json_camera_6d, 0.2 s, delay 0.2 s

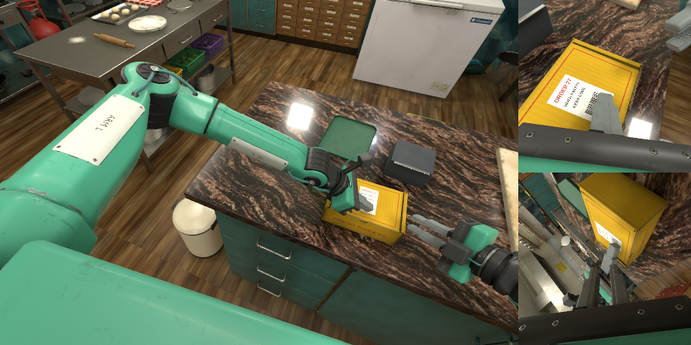R 350 115 555, -45 -35 82, -21 93 29, 15. L 284 89 657, 77 49 42, -16 77 -61, 0. Base. Head 17 51. Camera 1571, 0 -63 -78
{"right": {"position": [0.350, 0.115, 0.555], "rotation": [0.868, 0.040, 0.495, -0.208, 0.934, 0.290], "gripper": 0.015}, "left": {"position": [0.284, 0.089, 0.657], "rotation": [0.622, -0.407, -0.669, -0.156, 0.773, -0.615], "gripper": 0.000}, "base": [0.000, 0.000, 0.000], "head": [0.291, 0.887]}

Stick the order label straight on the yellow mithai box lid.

{"right": {"position": [0.361, 0.111, 0.550], "rotation": [0.867, 0.042, 0.496, -0.210, 0.935, 0.287], "gripper": 0.068}, "left": {"position": [0.276, 0.077, 0.646], "rotation": [0.629, -0.404, -0.664, -0.155, 0.771, -0.617], "gripper": 0.000}, "base": [0.000, 0.000, 0.000], "head": [0.291, 0.886]}
